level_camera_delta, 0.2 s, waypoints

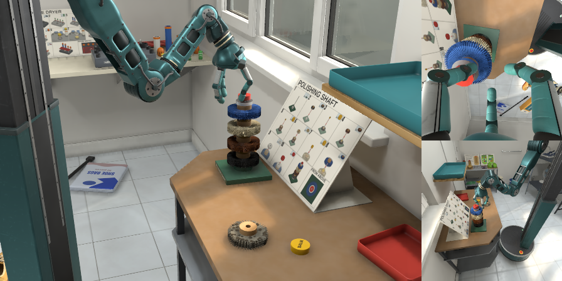R 54 480 1422, 0 100 0, -99 0 15, 54, tips 0 -37 153, 29 17 152, -30 17 153. Base. Camera 749, 0 40 91, 100 0 0

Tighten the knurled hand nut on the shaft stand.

R499501529500498501495t500508499i500500500m500501500 B500500501
